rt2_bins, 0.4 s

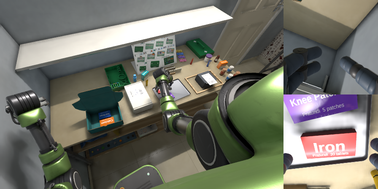R 596 -496 866, 17 -4 -98, 12 99 -2, 106, tips 0 -62 145, 12 61 147, -12 61 147. L 640 268 1123, 64 -10 -76, -12 97 -22, 25, tips 0 21 145, 12 -20 147, -12 -21 147. Base. Head -28 55. Camera 97 -34 1710, 50 -27 -82, -47 -89 0

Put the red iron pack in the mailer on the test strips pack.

0 134 125 104 133 138 128 39 128 128 128 128 128 128 128 128 128 128 128 128 128 128 128 204 128 128 128 128 128 128 128 128 128 128 128 128 128 128
